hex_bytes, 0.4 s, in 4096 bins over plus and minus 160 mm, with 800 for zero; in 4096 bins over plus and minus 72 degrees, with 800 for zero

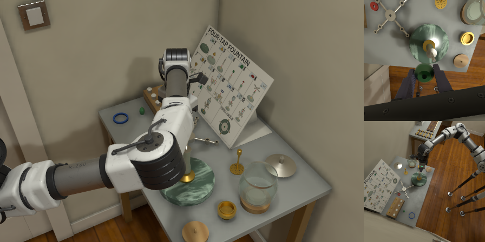R -14 803 863, 1 100 0, 73 0 -68, 37. Base. Camera 1063, 0 67 74, 100 0 0

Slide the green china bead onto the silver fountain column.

77B8EC81A7F87FF817FF6800800800
